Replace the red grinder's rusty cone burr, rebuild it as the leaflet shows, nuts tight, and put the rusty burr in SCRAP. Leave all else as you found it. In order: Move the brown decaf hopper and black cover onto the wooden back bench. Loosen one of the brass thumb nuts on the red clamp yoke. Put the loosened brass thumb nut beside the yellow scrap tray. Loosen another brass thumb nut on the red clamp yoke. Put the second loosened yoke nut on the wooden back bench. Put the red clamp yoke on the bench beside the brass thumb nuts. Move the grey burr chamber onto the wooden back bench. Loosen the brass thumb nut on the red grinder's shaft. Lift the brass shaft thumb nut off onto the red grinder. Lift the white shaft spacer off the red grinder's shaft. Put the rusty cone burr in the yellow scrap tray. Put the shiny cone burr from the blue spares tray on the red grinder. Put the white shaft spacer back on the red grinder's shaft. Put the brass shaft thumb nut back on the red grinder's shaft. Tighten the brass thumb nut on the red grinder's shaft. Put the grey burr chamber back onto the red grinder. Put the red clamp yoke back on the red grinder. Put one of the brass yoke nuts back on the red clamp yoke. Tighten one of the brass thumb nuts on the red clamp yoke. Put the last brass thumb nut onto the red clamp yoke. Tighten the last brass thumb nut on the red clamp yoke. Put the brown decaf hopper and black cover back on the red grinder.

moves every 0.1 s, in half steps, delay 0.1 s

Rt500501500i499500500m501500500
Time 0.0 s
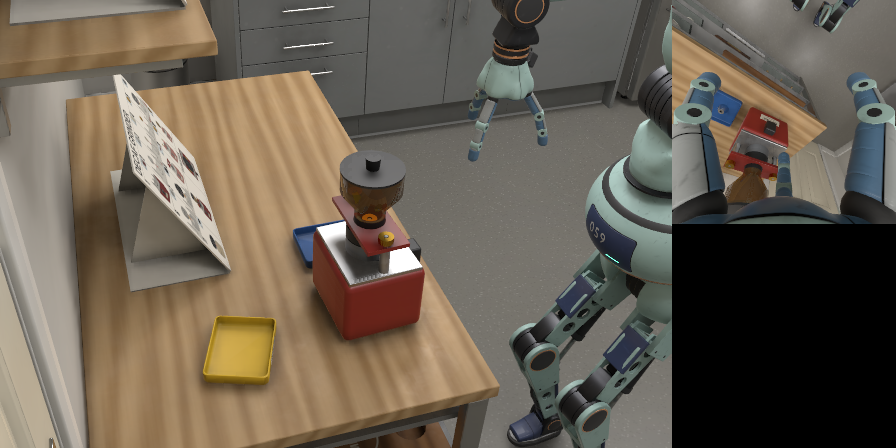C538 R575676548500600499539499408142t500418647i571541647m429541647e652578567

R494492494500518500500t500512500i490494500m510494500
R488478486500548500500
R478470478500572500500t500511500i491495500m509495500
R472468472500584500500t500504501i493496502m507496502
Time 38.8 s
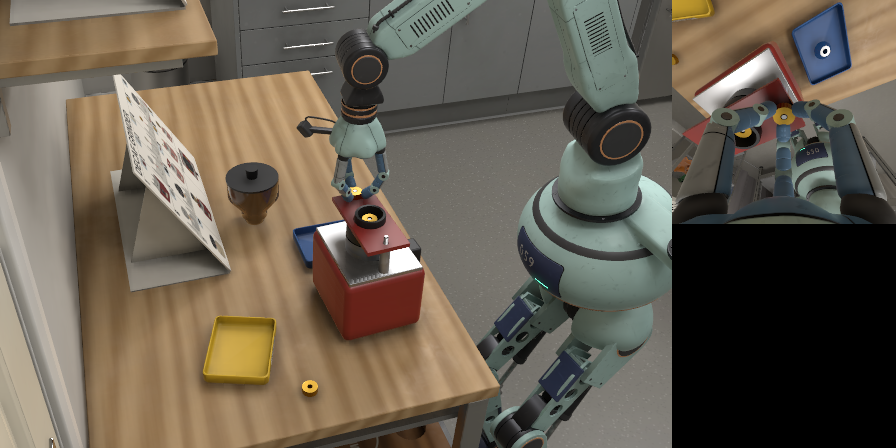C538 R512693527500600500553500585021t500482646i515510646m484508646e585586542

R500500500500378498500t500509495i488491493m513494493
R500500500500378498500t500510495i488490493m514494493
R500498500500380500500
R500498500500380500500
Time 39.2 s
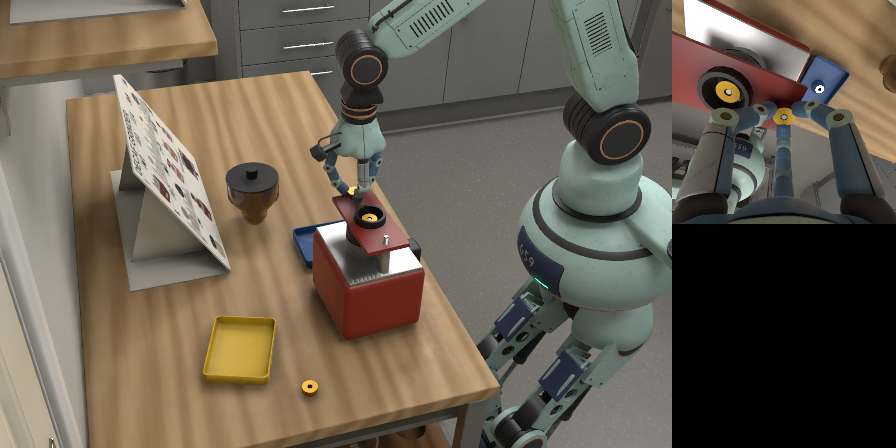C538 R512693527500600501465500594020t500482646i515509646m484508646e585586541

R500498500500380498500t500509496
R500498500500380498500
R500498500500378498500
R500498500500380498500
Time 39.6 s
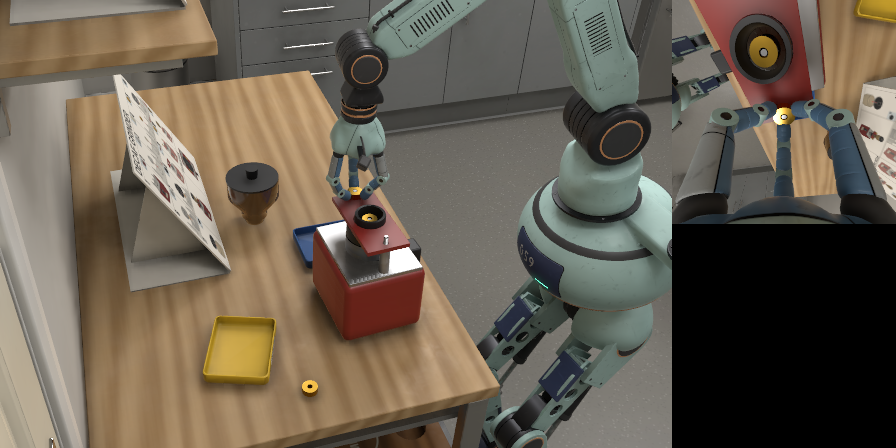C538 R512693527500600500405500531020t500482646i516509646m485509646e585586542

R500500500500380498500
R500498500500380500500
R502498500500380500500
R502498500500380498500
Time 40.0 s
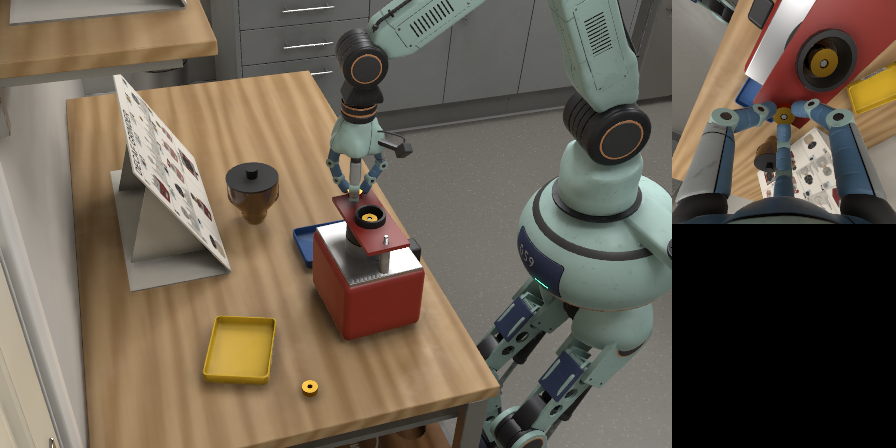C538 R512693527500600500416500446020t500482646i516509646m485509646e585586542

R500498500500378498500
R500500500500380500500
R502498500500378500500
R502498500502378500500
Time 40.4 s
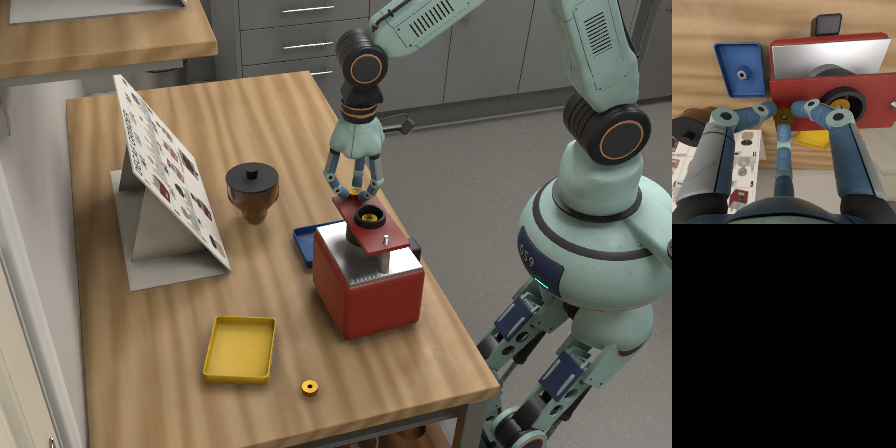C538 R512693527500600500491500400020t500482646i516509646m485509646e585586542

R500500500502380500500
R500498500500382498500t500507497i491493495m510496495
R500498500500380498500t500502499i497497499m504499499
R500500500500396500500t500499500i501501500m499501500
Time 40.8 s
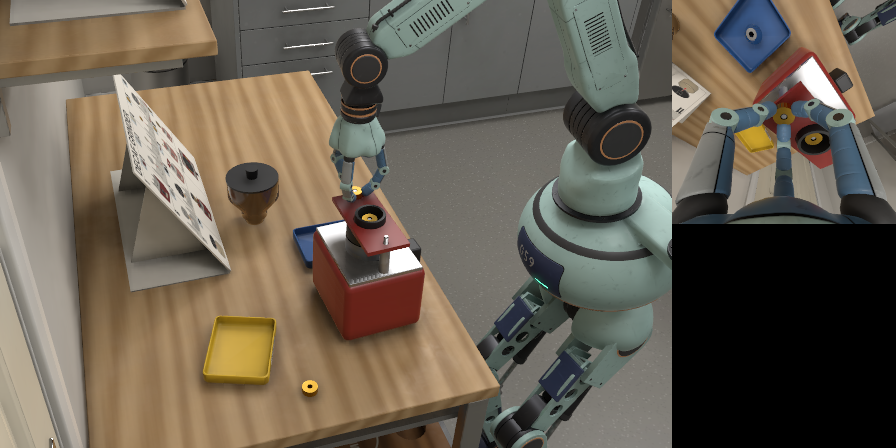C538 R512693527500600500572500431020t500482646i516509646m484509646e585586542

R502500500500480500500t500497500i503501500m497502500
R500500500500568500500t500495500i504502500m496502500
R500500500500612502500
R500500500500622502500t500498500i503502500m497502500
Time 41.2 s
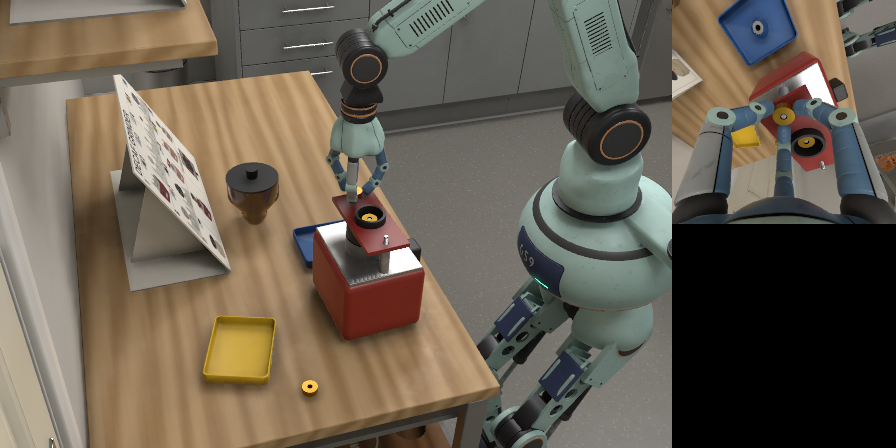C538 R512693527500600500569500428028t500478646i519511647m481510646e585586542

R500500500500622500500t500499500
R500500500500620500500m498501500
R500500500500620500500t500499500m499501500
R500500500500620500500
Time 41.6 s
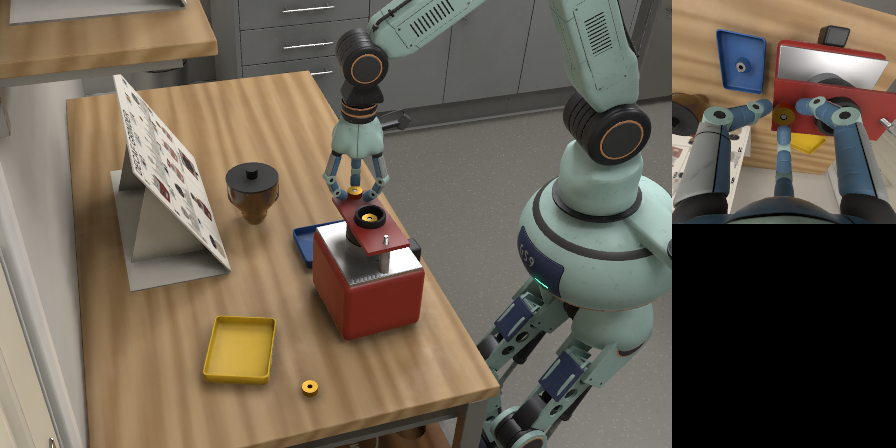C538 R512693527500600500486500401032t500476646i521512647m479512646e585586542

R500500500500620502500
R500500500500620502500
R500500500500618500500
R500500500500620500500
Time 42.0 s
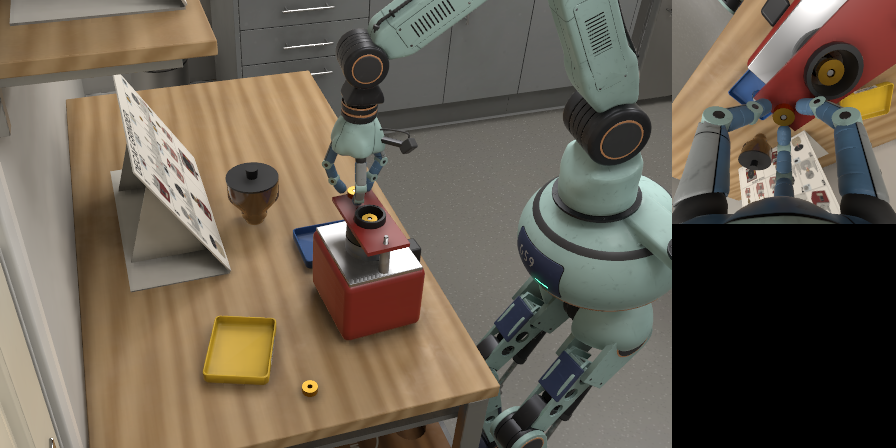C538 R512693527500600500414500450033t500475646i521512647m479513646e585586542

R500500500500620502500
R500500500500620502500
R500500502498620502500
R500502502498620500500
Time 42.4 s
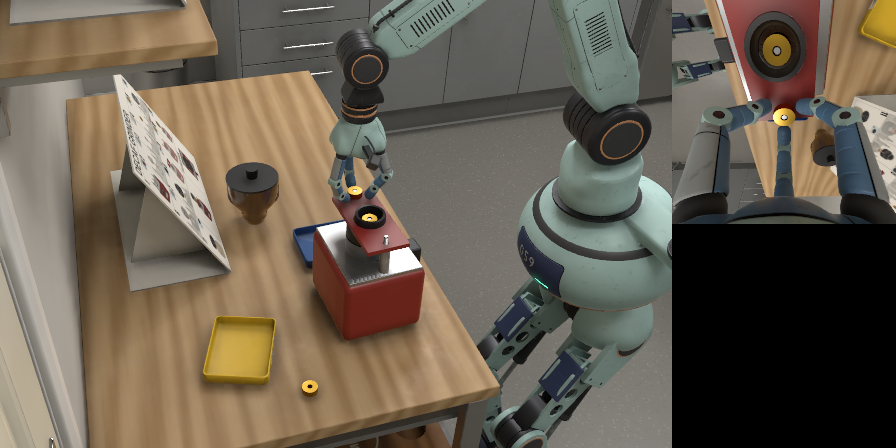C538 R512693527500600500407500536033t500475646i521512647m479513646e585586541

R500500500500620500500
R500500498500620500500
R500500498500620502500
R500500500500620502500
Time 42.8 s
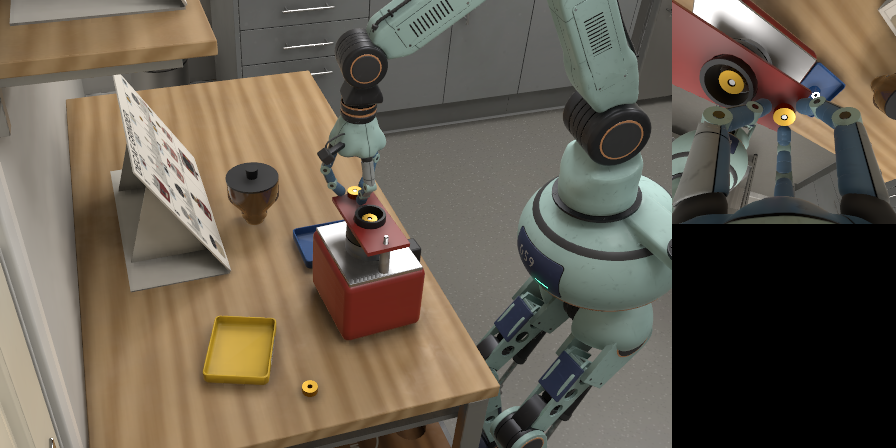C538 R512693527500600500470500595033t500475646i521512647m479513646e585586542

R500500500500620500500
R500500500500620500500t500504500i496498500m504498500
R500500500500622502500
R500500500500612502500i496498500m504498500
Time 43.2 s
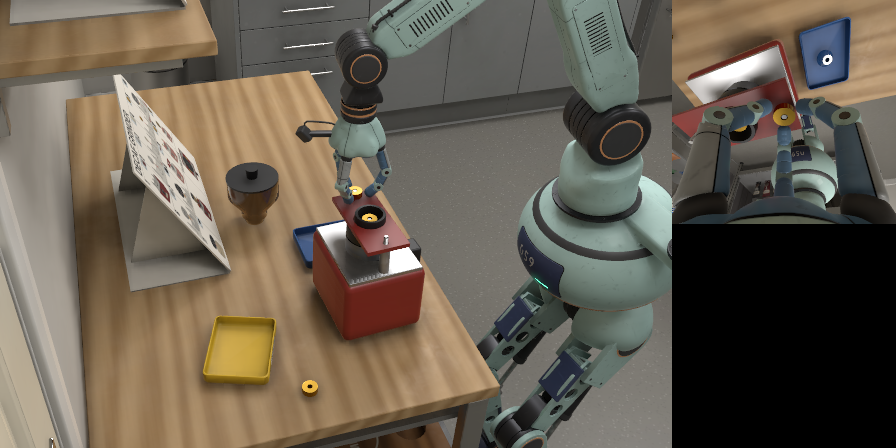C538 R512693527500600500556500583030t500477646i520512647m480512646e585586542

R500500500500570500500t500504500i496497500m504497500
R500500500500526500500t500504500i496497500m504497500
Ri498499500m504497500
Rt500501499i496498498m503498498
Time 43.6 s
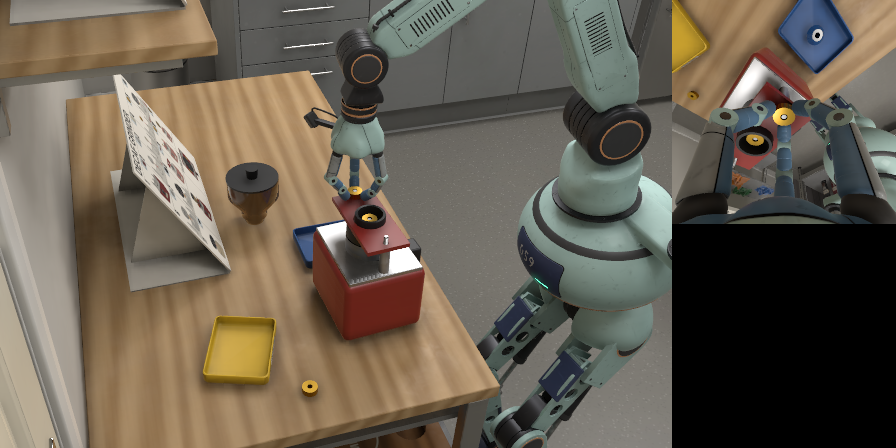C538 R512693527500600500585500552023t500481647i517509647m484510647e585586542

R500502500500490500500t500505497i491495495m508495495
R500502500500450500500t500509496i486492493m512493493
R500500500500406498500t500510495i486492492m513493493
R500498500500384498500t500510496i487492493
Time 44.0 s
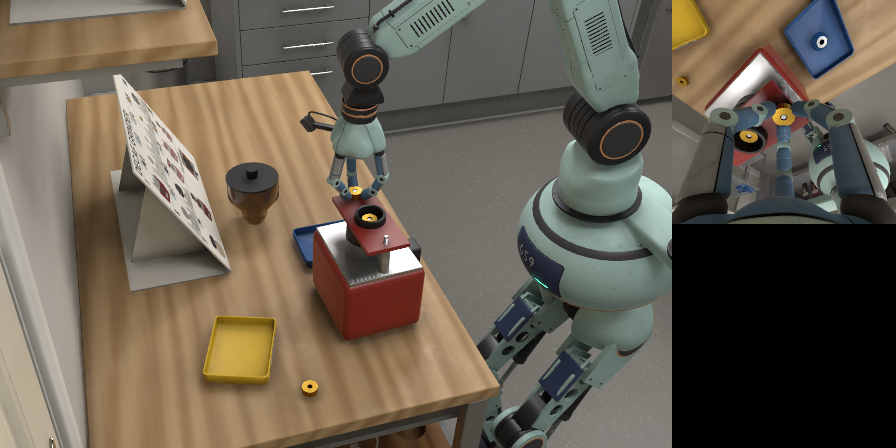C538 R512693527500600500570500572020t500481646i516509646m484508646e585586542

R500500500500380500500
R500498500500380500500t500509496
R500498500500380500500
R500500498500378500500
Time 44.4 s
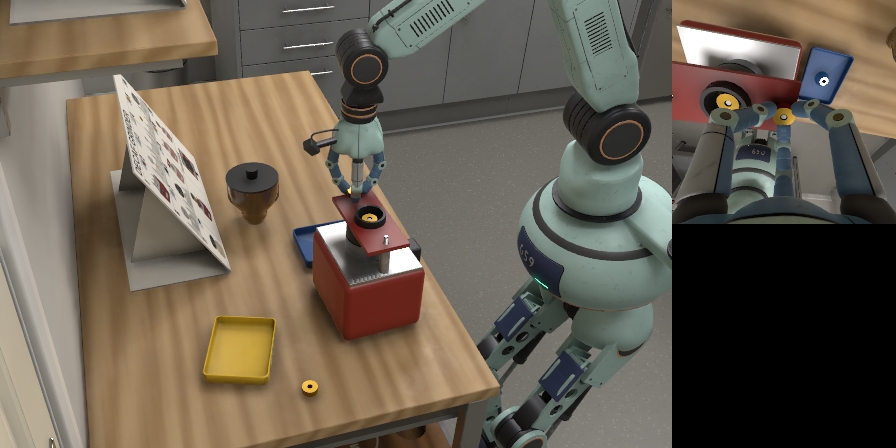C538 R512693527500600500488500599020t500482646i515509646m484509646e585586542

R500498500500378498500
R500498500500380498500
R500500500500380500500
R502498500500380500500
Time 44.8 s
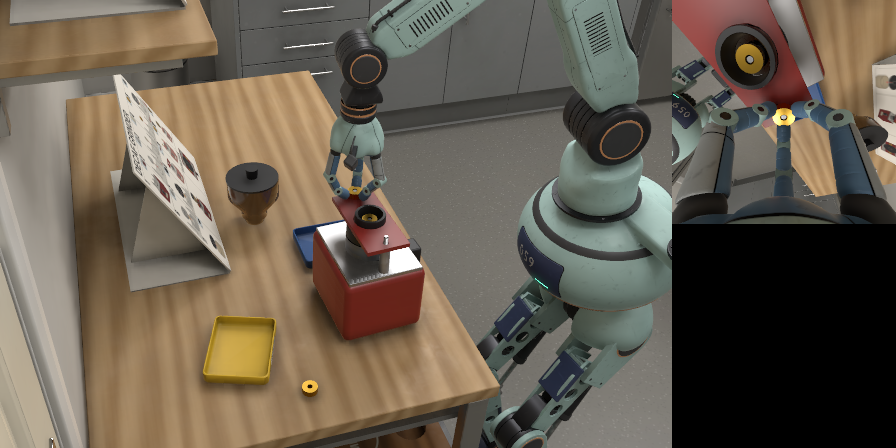C538 R512693527500600500415500552020t500482646i515509646m484509646e585586542

R500498500500380498500
R500500500500378498500
R502498500500378500500
R502498500500380500500i488491493m513495493
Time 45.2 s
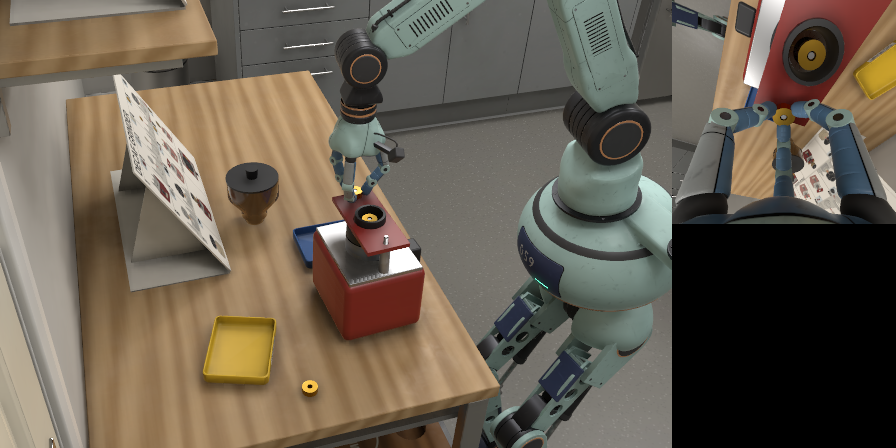C538 R512693527500600500406500465020t500482646i515509646m484509646e585586542

R500500500500380500500
R500498500500380498500
R500498500502380500500
R500500500502380500500
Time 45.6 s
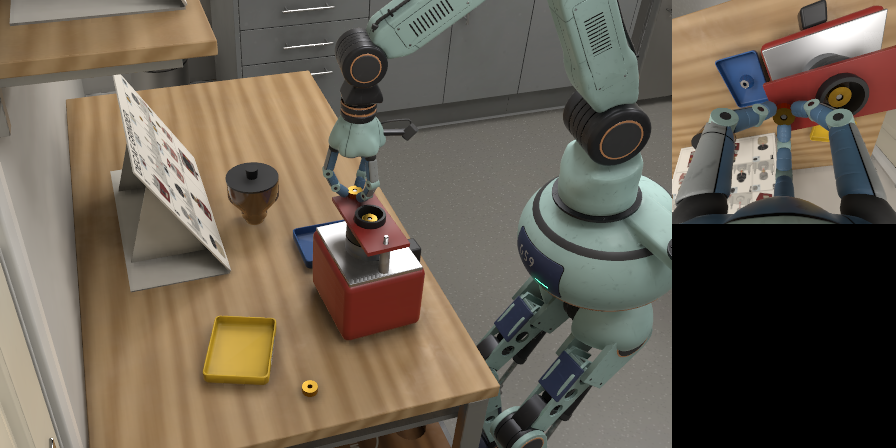C538 R512693527500600500469500405020t500482646i516509646m485509646e585586542

R502498500500380500500
R500498500500380498500
R500498500500380498500t500507497i491493495m510496496
R500498500500380500500t500502499i497498499m503498499
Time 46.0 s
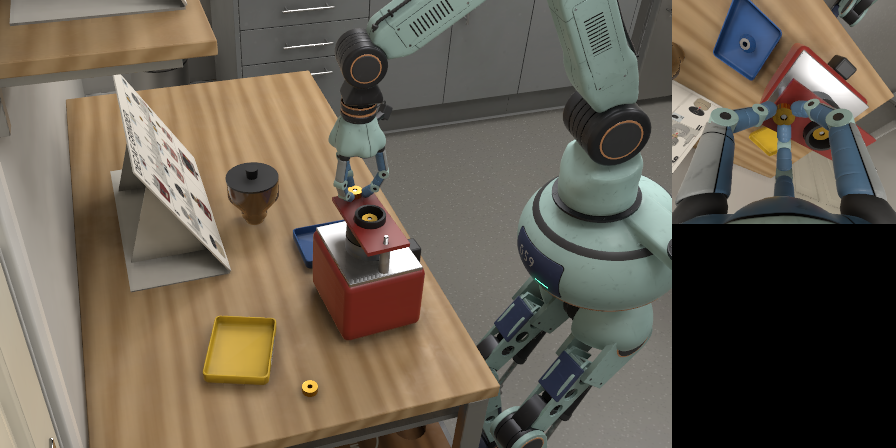C538 R512693527501600500555500416020t500482646i516509646m485509646e585586542

R500500500500396500500t500499500i501501500m499500500
R500500500500480500500t500497500i502501500m497501500
R500500500500568500500t500496500i504502500m497502500
R500500500500612502500
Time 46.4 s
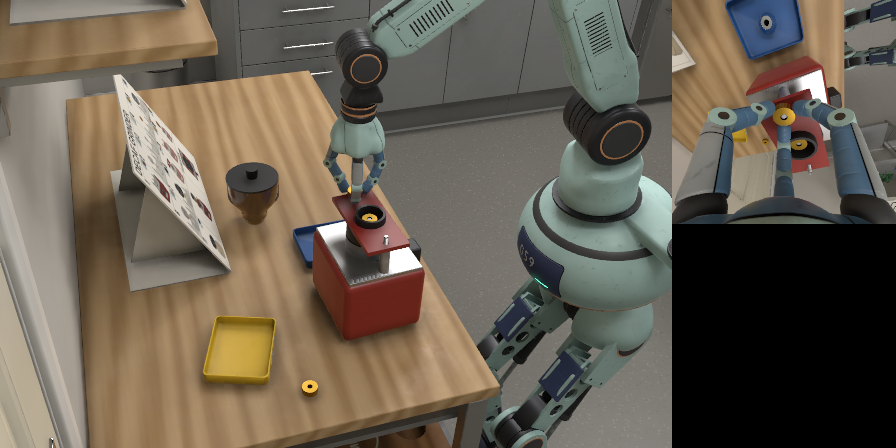C538 R512693527500600500583500444025t500479646i518510647m483510646e585586542

R500500500500622502500
R500500500500620500500i502501500m498501500
R500500500500620500500t500499501m498501500
R500500500500622500500t500498501i501501500m498501500
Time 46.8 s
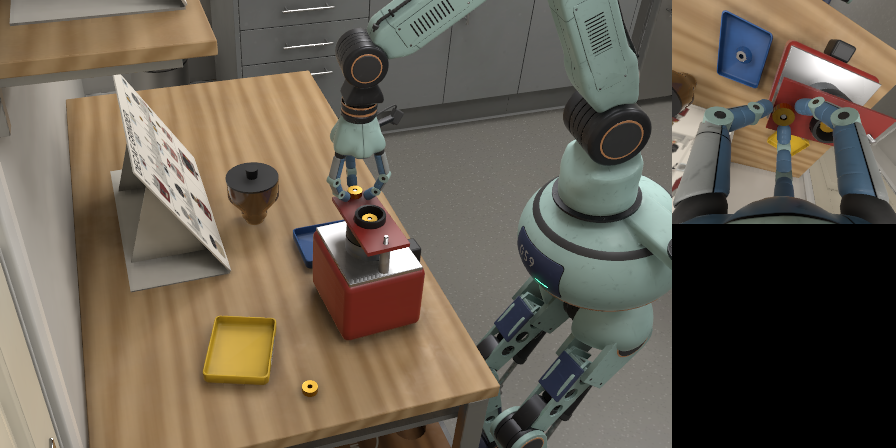C538 R512693527500600500509500400030t500477646i521512647m480511646e585586542

R500500500500620500500i501501500
R500500500500620502500
R500500500500620502500m499501500
R500500500500620500500
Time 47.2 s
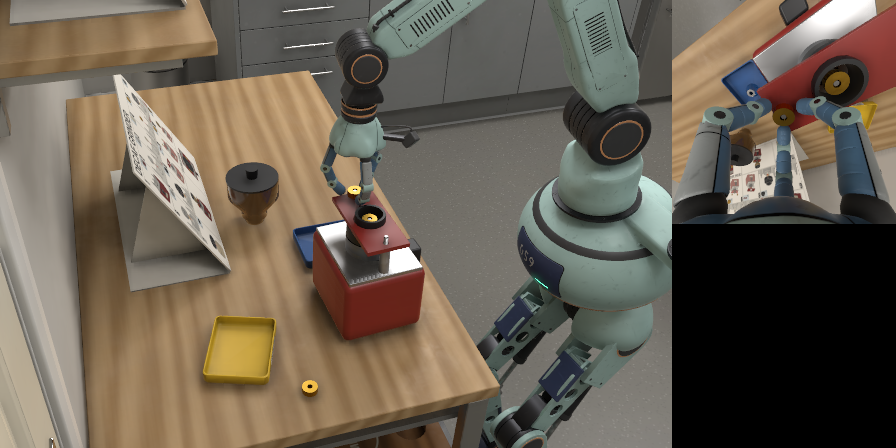C538 R512693527500600500427500431033t500475647i522513647m479512646e585586542

R500500500500620500500
R500502500500620502500
R500500500500620502500
R500500500498620502500
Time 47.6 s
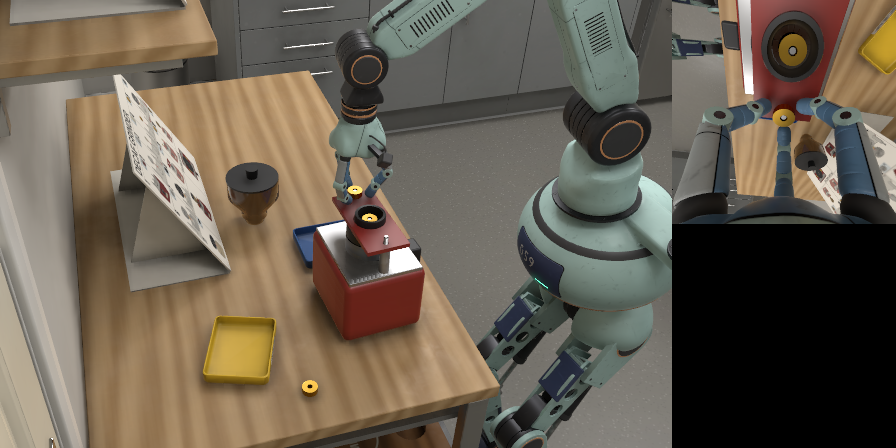C538 R512693527500600501401500514034t500475647i522513647m478513646e585586541

R500500502498620500500
R500500502500620500500
R500500500500620500500
R500500498500620502500
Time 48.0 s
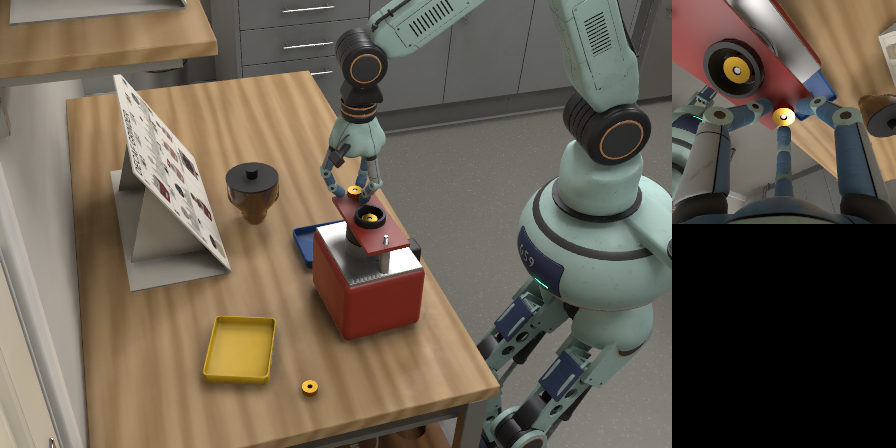C538 R512693527500600500449500586034t500475647i522513647m478513646e585586542

R500500500500620502500
R500500500500618500500
R500500500500620500500t500505500i496497500m504498500
R500500500500622500500
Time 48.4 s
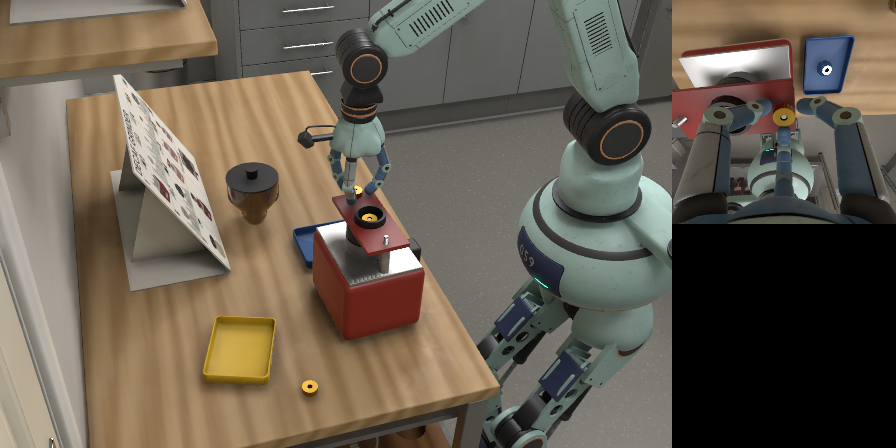C538 R512693527500600500535500594034t500475647i522513647m478513646e585586542

R502500500500612502500t500505500i496497500
R500500500500568502500t500505500i495498500m504498500
R500500498500526500500t500503500i495498500m504498500
Rt500500499i495498500
